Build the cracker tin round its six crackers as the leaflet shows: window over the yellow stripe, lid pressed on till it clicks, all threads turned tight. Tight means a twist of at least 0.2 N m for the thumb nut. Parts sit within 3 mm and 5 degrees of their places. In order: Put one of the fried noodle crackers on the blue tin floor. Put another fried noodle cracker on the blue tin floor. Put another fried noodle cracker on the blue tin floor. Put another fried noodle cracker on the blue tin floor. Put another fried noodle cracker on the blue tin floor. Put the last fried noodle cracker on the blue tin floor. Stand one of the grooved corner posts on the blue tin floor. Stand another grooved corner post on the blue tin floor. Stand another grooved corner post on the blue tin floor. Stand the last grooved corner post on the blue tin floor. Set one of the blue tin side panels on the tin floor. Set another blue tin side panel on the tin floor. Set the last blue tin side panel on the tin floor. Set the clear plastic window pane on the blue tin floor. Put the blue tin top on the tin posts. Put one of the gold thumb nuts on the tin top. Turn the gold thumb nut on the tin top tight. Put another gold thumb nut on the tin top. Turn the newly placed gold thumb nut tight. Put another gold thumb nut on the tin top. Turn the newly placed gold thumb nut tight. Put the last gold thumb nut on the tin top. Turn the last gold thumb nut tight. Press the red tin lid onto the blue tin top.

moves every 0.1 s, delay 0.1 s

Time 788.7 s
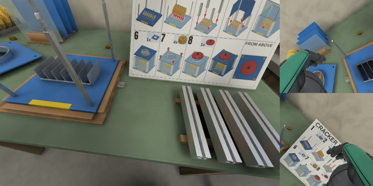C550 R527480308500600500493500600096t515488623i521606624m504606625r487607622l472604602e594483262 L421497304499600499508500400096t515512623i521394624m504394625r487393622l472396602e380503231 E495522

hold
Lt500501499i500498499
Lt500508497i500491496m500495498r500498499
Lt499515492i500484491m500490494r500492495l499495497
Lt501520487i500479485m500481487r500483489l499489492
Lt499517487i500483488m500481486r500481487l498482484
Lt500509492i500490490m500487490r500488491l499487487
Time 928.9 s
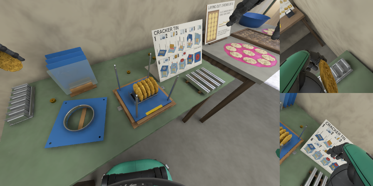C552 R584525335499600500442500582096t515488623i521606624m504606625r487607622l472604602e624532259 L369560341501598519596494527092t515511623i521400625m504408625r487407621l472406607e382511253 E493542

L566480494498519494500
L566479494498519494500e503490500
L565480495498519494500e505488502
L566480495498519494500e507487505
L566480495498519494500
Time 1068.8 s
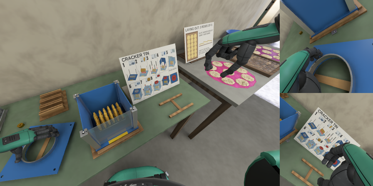C548 R563544319499600500443499582031t515524624i523570625m507570625r490540566l478539559e628532242 L388628283503600501429503430096t515531612i521380615m504379617r488378612l471380590e375526204 E493542

Li500506504m500506504r500505504l500505505
Li500506504m500505504r500506504l500505504
Lt500493505i500504501m500501500r500506503l500504503
Lt500479512i499511504m500505500
Lt501466514i499519504m500510500
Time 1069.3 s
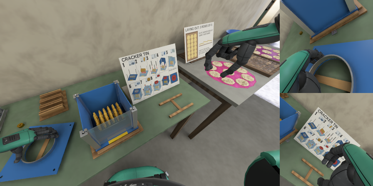C548 R563544319499600500443499582031t515524624i523570625m507570625r490540566l478539559e628532242 L388628283503600501429503430096t515531612i521386619m504384620r488387618l472390598e374526204 E493542

Lt501464512i499523506m500513502
Lt501465510i499530507m500520504r500506502l500501501
Lt500463509i499531508r500507502l500504503
Lt500464508
Lm500520504
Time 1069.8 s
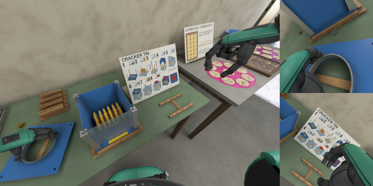C548 R563544319499600500443499582031t515524624i523570625m507570625r490540566l478539559e628532242 L388627283502600501429502430096t516525617i521385619m504384620r487388618l472393601e374526204 E493542

Lt498465509l499499500
Lt498466508i499532508
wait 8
L500495500
L500488500
L500483500
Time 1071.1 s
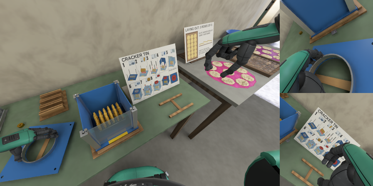C548 R563544319499600500443500582031t515524624i523570625m507570625r490540566l478539559e628532242 L388626283503600501429503430096t517525617i521385619m504384620r487388618l471394601e375526203 E493542

L501484500
L501489500
hold
hold
hold
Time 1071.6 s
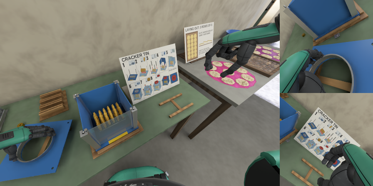C548 R563544319499600500443500582031t515524624i523570625m507570625r490540566l478539559e628532242 L388622283503600501429503429096t518525617i521385619m504384620r487389618l471394601e376524201 E493542

hold
L500487500
L500474500
L500460500
L501452500
L501442501
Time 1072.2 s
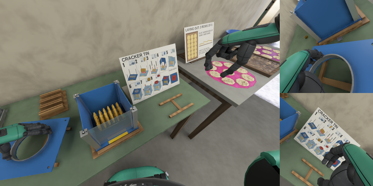C548 R563544319499600500443500582031t515524624i523570625m507570625r490540566l478539559e628532242 L388608283503600501429503429096t518525617i521385619m504384620r487389618l471394601e378520196 E493542

L503436502500502499500
L513436506500506499500
L526442512500512499500
L541456519499519500500
L552471524499524500500
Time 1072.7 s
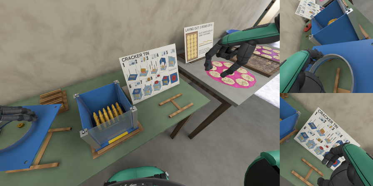C548 R563544319499600500443499582031t515524624i523570625m507570625r490540566l478539559e628532243 L395581287503600501422504438096t518525617i521385619m504384620r487389618l471394601e379517194 E493542

L559484528499527500500
L561491529499528500500
L562493529499528499500
L562493528500528499500
L562493528500527499500
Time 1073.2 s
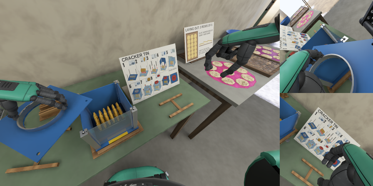C548 R563544319499600500443500582031t515524624i523570625m507570625r490540566l478539559e628532242 L424574300503600498402502480096t518525617i521385619m504384620r487389618l471394601e372532225 E493542

L563493528500527500500e515529582
L562493527500527500500e525522581
L559494526500526500500e532516574
L550500521500522499500e534512561
L539506516500518499500e530508544
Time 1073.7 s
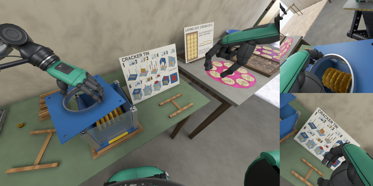C548 R563544319499600500443500582031t515524624i523570625m507570625r490540566l478539559e628532242 L454572313501600496404502526096t518525617i521385619m504384620r487389618l471394601e385543262 E493542

L522513509501510499500
L509516503501504500500
L501511500
hold
hold
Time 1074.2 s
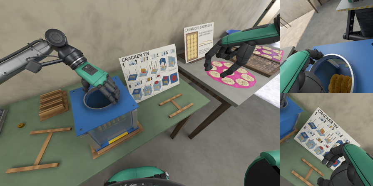C548 R563544319499600500443500582031t515524624i523570625m507570625r490540566l478539559e628532242 L462578317501600496408503539096t518525617i521385619m504384620r487389618l471394601e390546268 E493542

L500499500
hold
L500500499
L500501499
hold
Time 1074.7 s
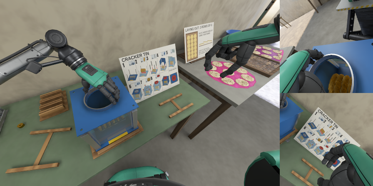C548 R563544319499600500443500582031t515524624i523570625m507570625r490540566l478539559e628532242 L462578317501600496408503539096t518525617i521385619m504384620r487389618l471394601e389546268 E493542

L500501500
L500501500500501500500
L500502500
L501502500
L501503499
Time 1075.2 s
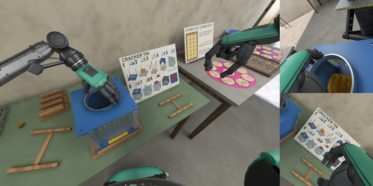C548 R563544319499600500443500582031t515524624i523570625m507570625r490540566l478539559e628532242 L462580317501600496408503539096t518525617i521385619m504384620r487389618l471394601e390546268 E493542

L500503499
L500503499
L500504500
L500506500
L500505500
